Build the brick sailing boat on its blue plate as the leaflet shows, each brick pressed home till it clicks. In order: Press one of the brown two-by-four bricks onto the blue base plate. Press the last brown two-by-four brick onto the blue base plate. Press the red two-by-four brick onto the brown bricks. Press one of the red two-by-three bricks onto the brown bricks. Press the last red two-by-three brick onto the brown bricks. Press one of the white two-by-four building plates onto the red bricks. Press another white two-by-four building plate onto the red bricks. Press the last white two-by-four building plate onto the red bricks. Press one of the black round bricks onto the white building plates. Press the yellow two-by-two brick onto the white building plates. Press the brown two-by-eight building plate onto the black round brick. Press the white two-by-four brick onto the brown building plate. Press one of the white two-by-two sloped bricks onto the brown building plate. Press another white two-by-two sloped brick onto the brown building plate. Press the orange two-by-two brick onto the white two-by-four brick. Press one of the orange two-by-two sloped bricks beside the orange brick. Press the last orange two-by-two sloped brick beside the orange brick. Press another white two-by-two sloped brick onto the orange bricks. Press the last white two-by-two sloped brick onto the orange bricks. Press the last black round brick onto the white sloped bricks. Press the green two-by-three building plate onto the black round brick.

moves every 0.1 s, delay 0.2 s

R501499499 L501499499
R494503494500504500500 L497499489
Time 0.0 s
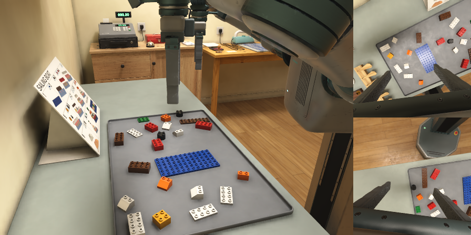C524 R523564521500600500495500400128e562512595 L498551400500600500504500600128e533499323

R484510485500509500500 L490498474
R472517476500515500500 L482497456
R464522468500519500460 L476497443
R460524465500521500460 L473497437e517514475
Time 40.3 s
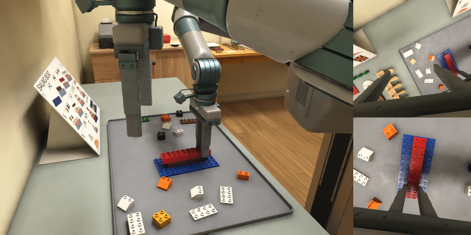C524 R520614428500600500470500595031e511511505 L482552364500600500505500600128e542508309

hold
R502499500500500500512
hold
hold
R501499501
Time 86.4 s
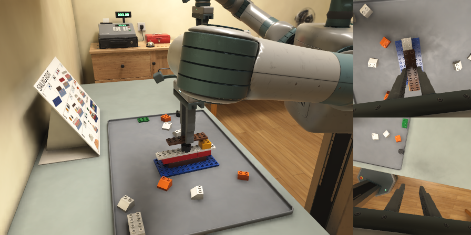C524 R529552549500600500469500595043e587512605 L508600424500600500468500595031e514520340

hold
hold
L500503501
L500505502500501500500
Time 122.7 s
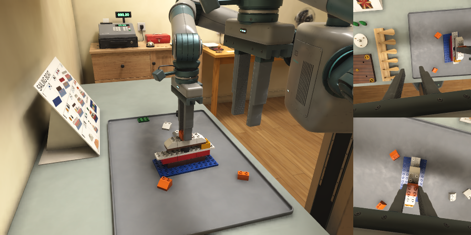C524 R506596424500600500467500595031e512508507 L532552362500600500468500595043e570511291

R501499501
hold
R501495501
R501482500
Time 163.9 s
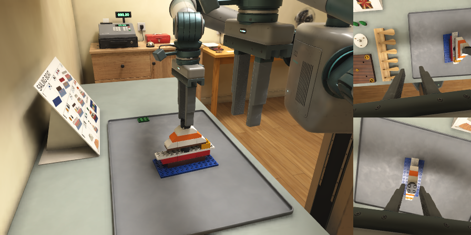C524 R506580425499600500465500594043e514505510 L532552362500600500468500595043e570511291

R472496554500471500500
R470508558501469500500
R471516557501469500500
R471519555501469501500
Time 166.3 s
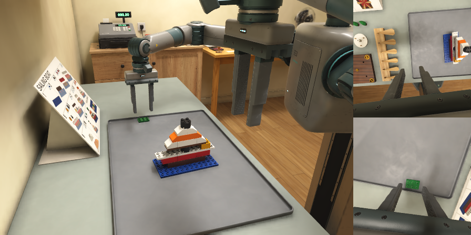C524 R465610506500600500405500469059e525537566 L532552362500600500468500595043e570511291

R501524500
R501513501
hold
R501501500
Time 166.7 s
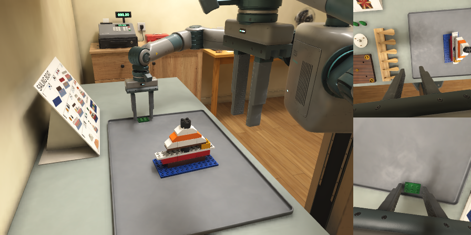C524 R465619505500600500405500469059e525541565 L532552362500600500468500595043e570511291

R501500500500500500460
R501500500500500500460
R501499501500500500460
R501499501500500500490
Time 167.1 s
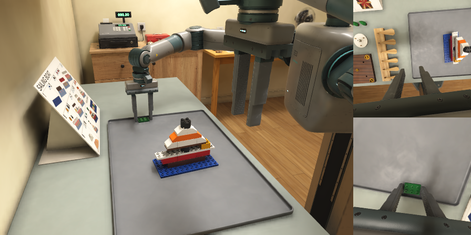C524 R464620505500600500405500469047e525542565 L532552362500600500468500595043e570511291

R502497499500500500490
R507490490500500500490e497492495 Le498500501
R512481478
R519472465
R524468456
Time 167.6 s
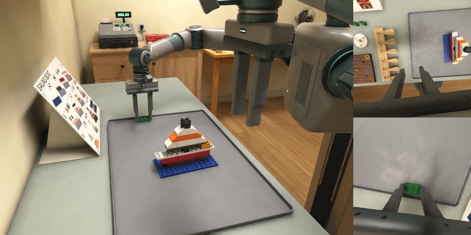C524 R466618502500600500405500469047e524540564 L532552362500600500468500595043e570511291

R527467451500499500500
R527467450
R527467449
R528467449
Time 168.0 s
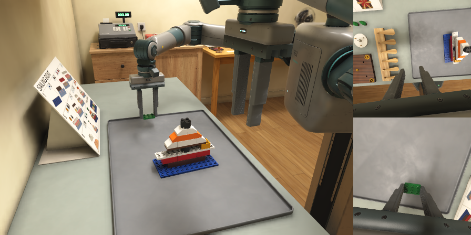C524 R473608488499600500405499469047e522535559 L532552362500600500468500595043e570511291

R528468449e487479465
R528468449e488478463
R528469449e489479462
R528470449e490480460
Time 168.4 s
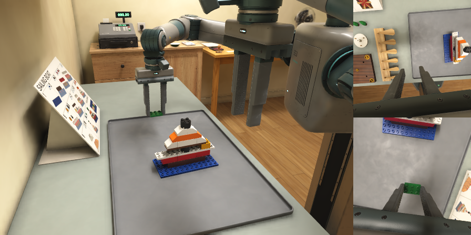C524 R482597470499600500405499469047e517529549 L532552362500600500468500595043e570511291

R528471449
R529471448
R529472448500499499500
R529473447
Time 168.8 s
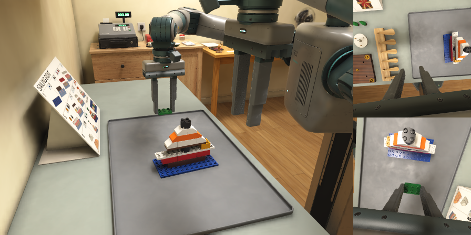C524 R492586450499600500405499469047e513519532 L532552362500600500468500595043e570511291

R529477447
R528482449
R523494460
R515506474
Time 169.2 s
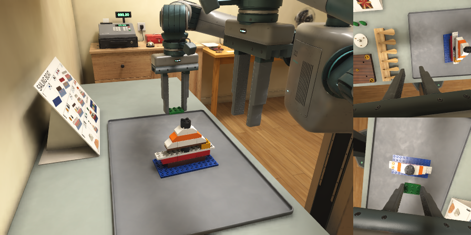C524 R500579433500600501405500468047e511514519 L532552362500600500468500595043e570511291

R508509488
hold
hold
hold
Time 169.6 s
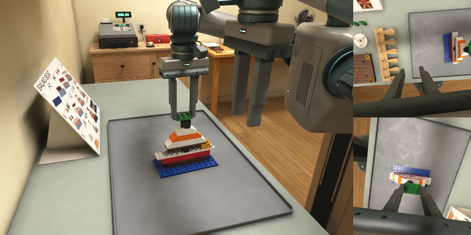C524 R505580424500600501405500468047e511514508 L532552362500600500468500595043e570511291

hold
R501503502
R501507503499499501500
R500506501
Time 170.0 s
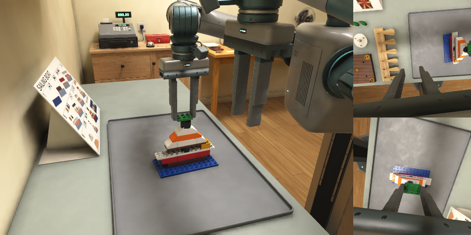C524 R505580424500600500405500468047e511514508 L532552362500600500468500595043e570511291

R500502499
R502500500
R503500501500500500500
R501500502
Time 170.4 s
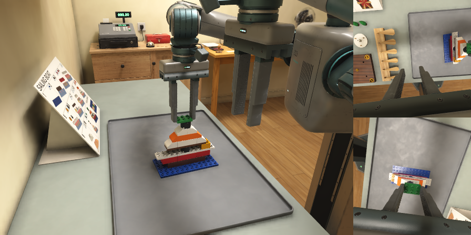C524 R505581424499600500406499467047e510515509 L532552362500600500468500595043e570511291

R499500501
R500500501
R501502501
R502505501
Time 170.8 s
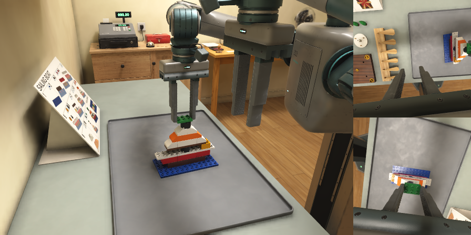C524 R505581424500600500406500467047e510515509 L532552362500600500468500595043e570511291

R502509501500500501500
R502509501
hold
hold
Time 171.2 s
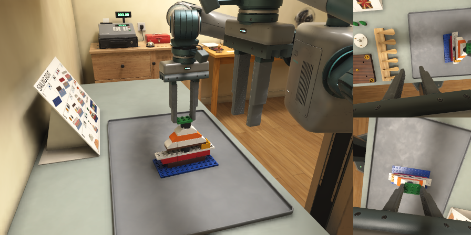C524 R505582424499600500405499467047e510515509 L532552362500600500468500595043e570511291

R502503501
R501500501500500500518
hold
R501499501
hold
R503495501
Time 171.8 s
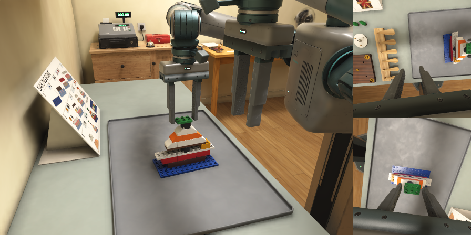C524 R505582424499600500405499467065e510516509 L532552362500600500468500595043e570511291

R508485503e503488501
R516472506
R531463512
R545462518
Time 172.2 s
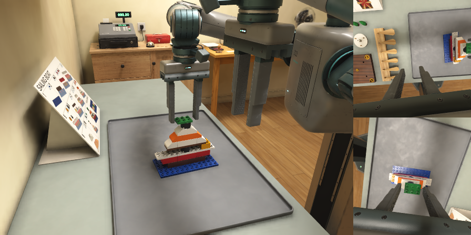C524 R505581424499600500405499467065e511514509 L532552362500600500468500595043e570511291

R554465522
R556468523
R549476520
R538485516
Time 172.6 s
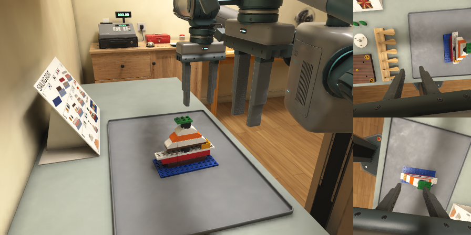C524 R521567429498600499406498467065e515502515 L532552362500600500468500595043e570511291

R523493510
R511497505
R504499502
hold
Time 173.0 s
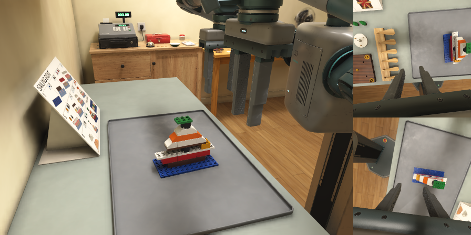C524 R532562434498600499406498467065e517498517 L532552362500600500468500595043e570511291

hold
hold
hold
hold
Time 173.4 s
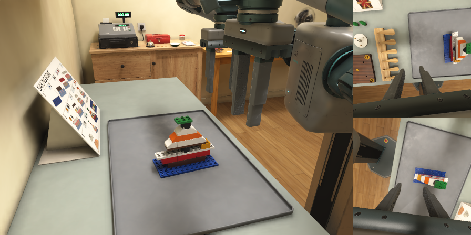C524 R533562434499600500405499467065e517498517 L532552362500600500468500595043e570511291

hold
hold
hold
hold
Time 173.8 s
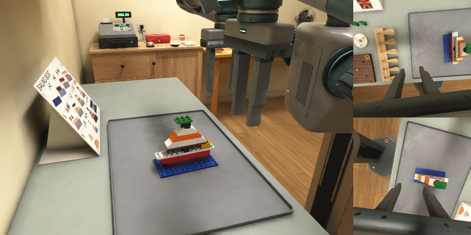C524 R533562434499600500405499467065e517498517 L532552362500600500468500595043e570511291

done
